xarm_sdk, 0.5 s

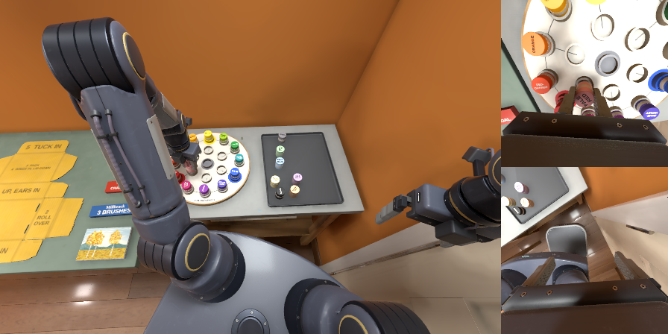R 261 -228 314, 0 0 -100, 0 -100 0, 110. L 339 395 67, 0 0 -100, 11 -99 0, 31. Base. Head 22 58. Camera 35 26 730, 49 20 -85, 38 -93 0
right.set_servo_cartesian([261.2, -228.2, 313.6, -180.0, 0.1, 0.0])
right.set_gripper_position(850)
left.set_servo_cartesian([338.6, 395.5, 66.7, 179.8, 0.1, 6.3])
left.set_gripper_position(237)
base.move(0.0, 0.0, 0.0)
head.move(22.1, 58.1)

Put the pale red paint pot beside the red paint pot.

right.set_servo_cartesian([261.4, -228.2, 313.5, -179.9, 0.1, 0.0])
left.set_servo_cartesian([339.3, 395.2, 47.0, 179.8, 0.1, 6.3])
left.set_gripper_position(162)
base.move(-0.2, 0.0, 0.0)
